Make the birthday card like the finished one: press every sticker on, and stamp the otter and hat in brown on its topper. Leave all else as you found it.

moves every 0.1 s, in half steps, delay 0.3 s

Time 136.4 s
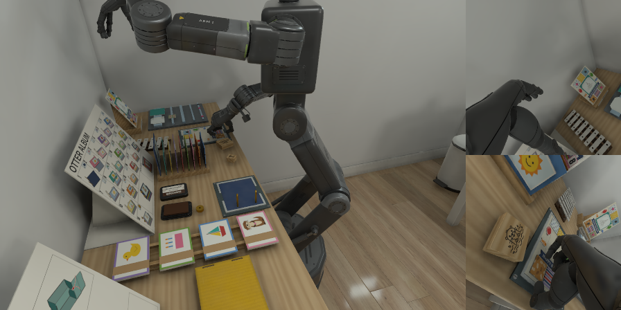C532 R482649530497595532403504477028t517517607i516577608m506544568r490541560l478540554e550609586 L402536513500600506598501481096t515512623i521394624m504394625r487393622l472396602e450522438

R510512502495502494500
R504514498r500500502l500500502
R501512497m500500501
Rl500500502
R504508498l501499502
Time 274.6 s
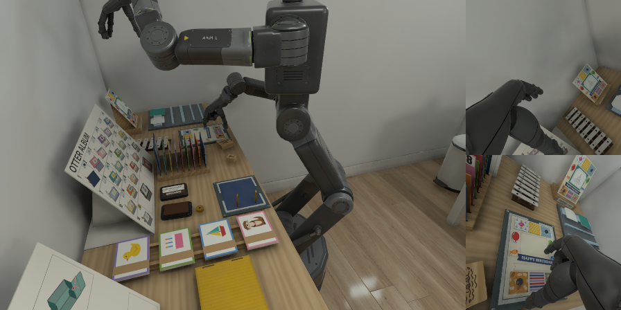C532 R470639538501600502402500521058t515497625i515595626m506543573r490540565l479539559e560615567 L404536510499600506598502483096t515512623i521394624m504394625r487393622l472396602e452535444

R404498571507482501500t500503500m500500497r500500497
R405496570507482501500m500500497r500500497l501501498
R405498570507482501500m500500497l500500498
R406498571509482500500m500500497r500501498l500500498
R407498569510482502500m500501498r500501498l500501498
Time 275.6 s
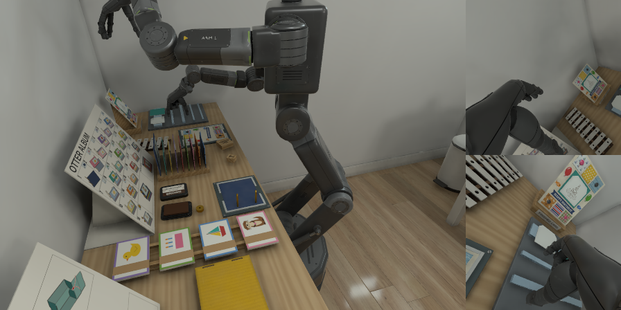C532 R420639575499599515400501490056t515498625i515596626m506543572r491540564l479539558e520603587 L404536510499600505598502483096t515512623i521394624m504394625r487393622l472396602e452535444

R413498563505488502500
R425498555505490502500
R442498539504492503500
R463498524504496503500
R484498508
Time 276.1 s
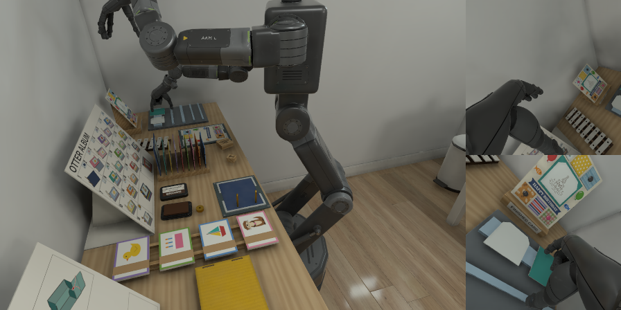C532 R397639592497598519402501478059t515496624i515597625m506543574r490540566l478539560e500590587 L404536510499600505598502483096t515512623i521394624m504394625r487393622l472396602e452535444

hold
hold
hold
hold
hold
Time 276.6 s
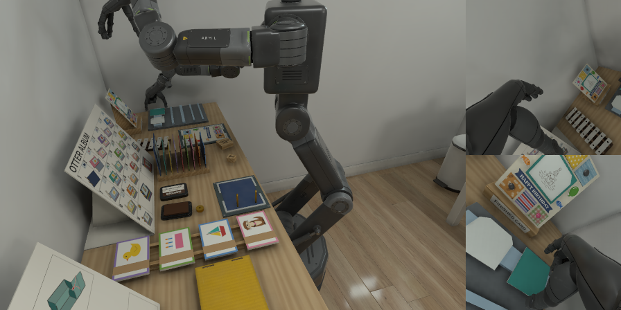C532 R392639596495598520403500477059t515496624i515598625m506543574r490540566l478539560e495587586 L404536510499600505598502483096t515512623i521394624m504394625r487393622l472396602e452535444

hold
R504496495
hold
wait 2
R500516504500498500500
R499532507
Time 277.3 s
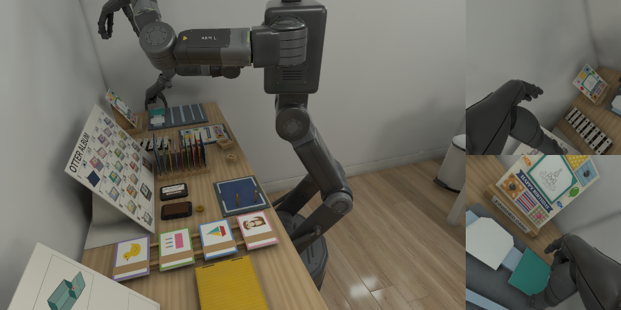C532 R392639595495598520403500477059t515496624i515598625m506543574r490540566l478539560e495587586 L404536510499600505598502483096t515512623i521394624m504394625r487393622l472396602e452535444

R500532504500498500500
R502520499
R502508499
R504502498
hold
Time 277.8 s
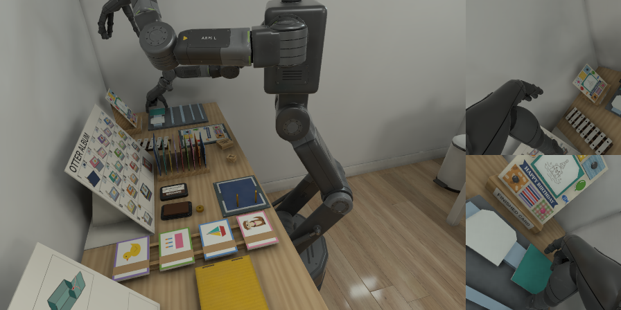C532 R392645597495598520403500475059t515496624i515598625m506543574r490540566l478539560e494587584 L404536510499600505598502483096t515512623i521394624m504394625r487393622l472396602e452535444

hold
R502498499
hold
hold
Rt500507500i500494500
Rt500512500i500488500
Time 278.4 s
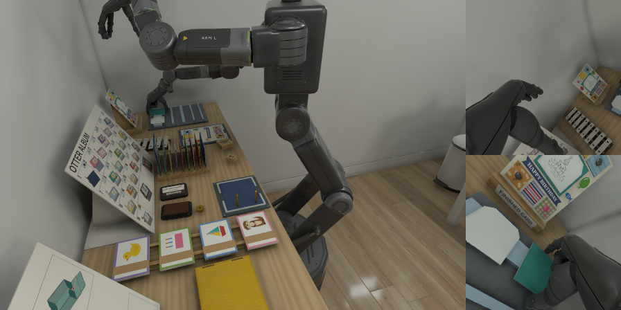C532 R392646597495598520403500475059t515496624i515598625m506543574r490540566l478539560e493587584 L404536510499600505598502483096t515512623i521394624m504394625r487393622l472396602e452535444

Rt500505501i500496501l500500499
Rt500504501i500496501m500500497r500500497l501500498
Rt500506500i500495500l501500497
Rm500500497r500500497
R503490496m500500497r500501498l500501498
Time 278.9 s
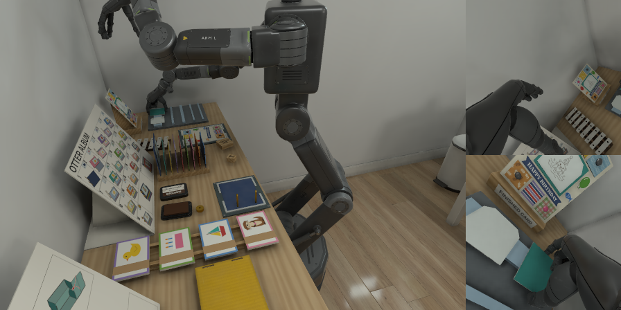C532 R392646597495598520403500475051t515502625i515592626m506543573r490540565l479539559e493587584 L404536510499600505598502483096t515512623i521394624m504394625r487393622l472396602e452535444

R503476496r500501498l500501498
R512466489i501495501
R530462471
R553470450
R570480432
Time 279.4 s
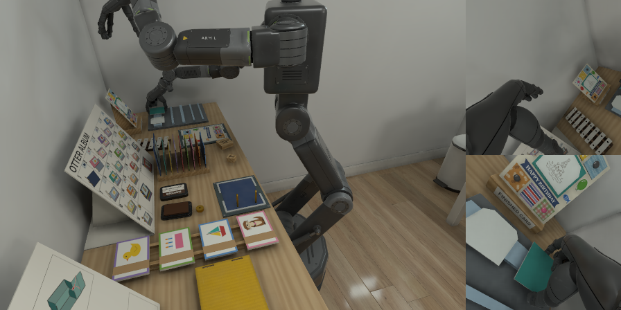C532 R393643596495598520403500475050t515503624i515592625m506543569r490541561l479540555e495587585 L404536510499600505598502483096t515512623i521394624m504394625r487393622l472396602e452535444

R583492421
R585496417
R585498417
R584498418
R585498417
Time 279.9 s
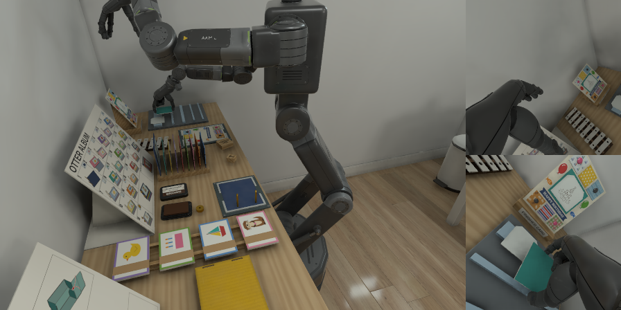C532 R410639580494598520403500475050t515503624i515592625m506543569r490541561l479540555e512598589 L404536510499600505598502483096t515512623i521394624m504394625r487393622l472396602e452535444

R585498417
R585498417
R584498418
R584500418
R585500417
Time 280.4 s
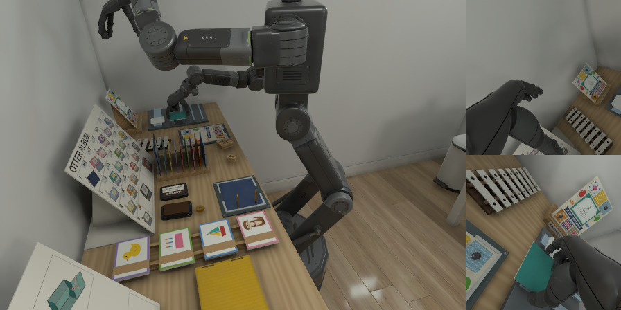C532 R431639560494598520403500475050t515503624i515592625m506543569r490541561l479540555e527606586 L404536510499600505598502483096t515512623i521394624m504394625r487393622l472396602e452535444

R581504422
R577510424
R564518437
R547524455
R527524474t501505501m500501499
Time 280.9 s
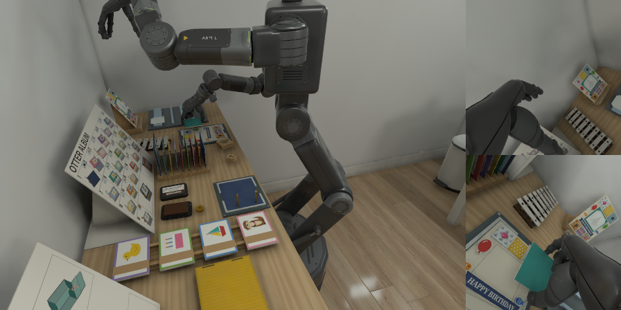C532 R451640540495598520403500475050t515503624i515592625m506543569r490541561l479540555e540612579 L404536510499600505598502483096t515512623i521394624m504394625r487393622l472396602e452535444

R512512489
hold
hold
hold
hold
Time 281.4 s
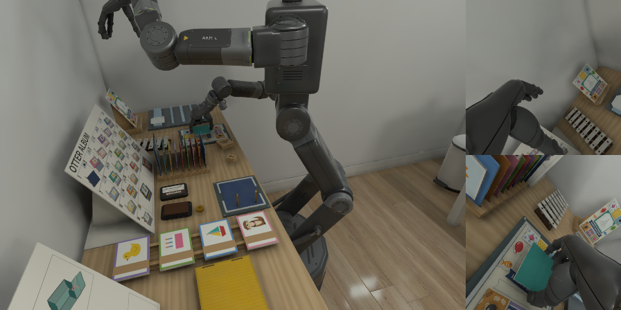C532 R458644534495598520403500476050t515503625i515592625m506544568r490541561l479540555e546614575 L404536510499600505598502483096t515512623i521394624m504394625r487393622l472396602e452535444

hold
R500500500
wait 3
R503502496513500502500
R502506495526500507500
R503508492534498509500
R503506492534498509500
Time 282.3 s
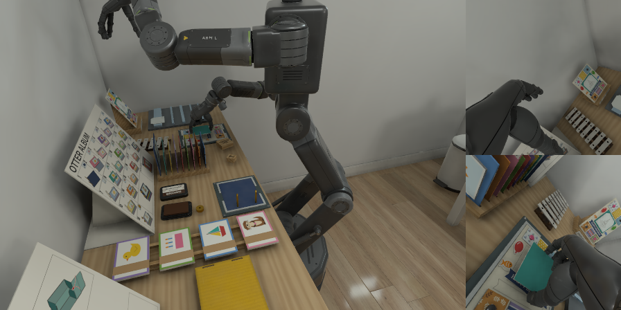C532 R457644534495598521403500475050t515503625i515592625m506544568r490541561l479540555e545614575 L404536510499600506598502483096t515512623i521394624m504394625r487393622l472396602e452535444

R502506495523500506500
R501506497
R502506499
R502504499
hold
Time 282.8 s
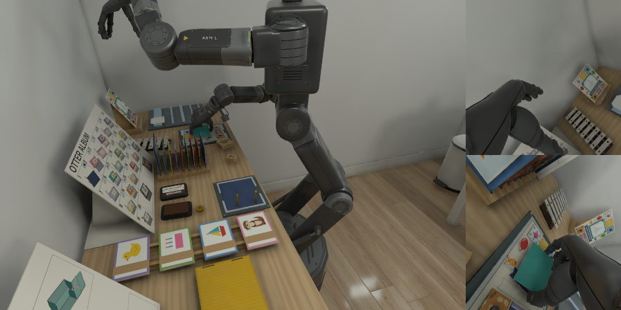C532 R457646534489590543403500475050t515503625i515592625m506544568r490541561l479540555e544615570 L404536510499600506598502483096t515512623i521394624m504394625r487393622l472396602e452535444

hold
Rt500503500i500497500
Rt500499500i500499500
Ri500501500
Rt500498500i500502500
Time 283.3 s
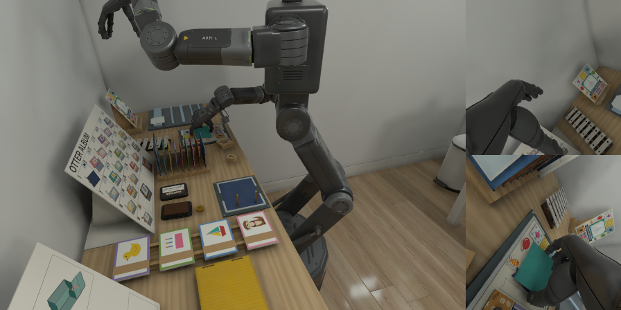C532 R457647534489590543403500475050t515503625i515592625m506544568r490541561l479540555e545615570 L404536510499600506598502483096t515512623i521394624m504394625r487393622l472396602e452535444

Rt500498500i500503500
Rt500497500i500503500
Rt500497500i500505500
Ri501504500
hold
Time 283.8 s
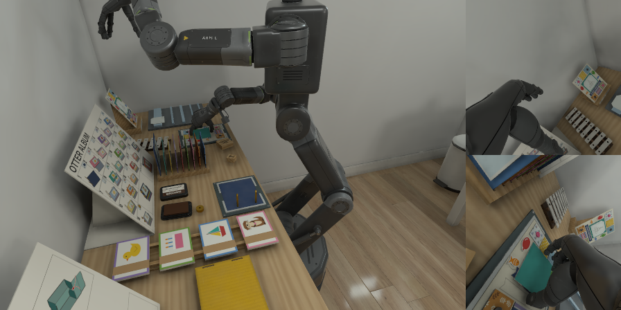C532 R458647534489590543403500475055t515499624i515595625m506544568r490541561l479540555e545615570 L404536510499600506598502483096t515512623i521394624m504394625r487393622l472396602e452535444

Ri500499500m500500502r500500501l500500501
R502492499
R502484499
R513480502494500497500t500499500m500500502r500500502l500500501
R534486509482502487500m500499503l500500502
R551492516472504481500m500499503r500500502
R558494517468506478500m500500502r499500502
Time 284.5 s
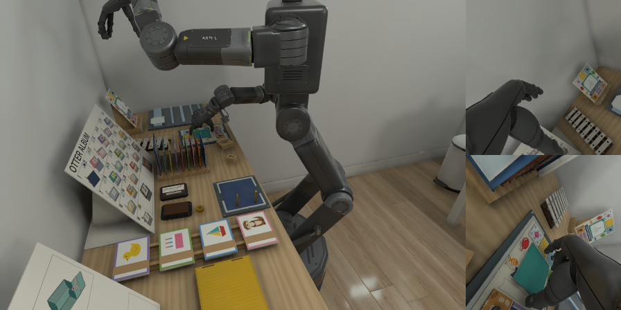C532 R458646534489590543403500475059t515497624i515597625m506544570r491541562l479540556e545615571 L404536510499600506598502483096t515512623i521394624m504394625r487393622l472396602e452535444

R547496512475504482500m500500502l500499501
R525506505r500499501
R509514500r500499501
R502514499l501500501
R502512499
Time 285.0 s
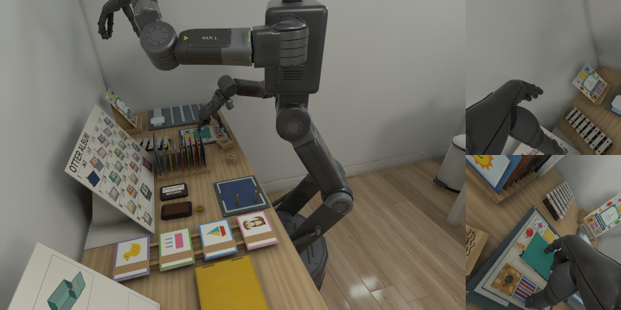C532 R469645536504597522403510477059t515496624i515597625m506543574r490541565l478540559e552613576 L404536510499600506598502482096t515512623i521394624m504394625r487393622l472396602e452535444

hold
hold
Ri502501500
hold
R500506500502502495500
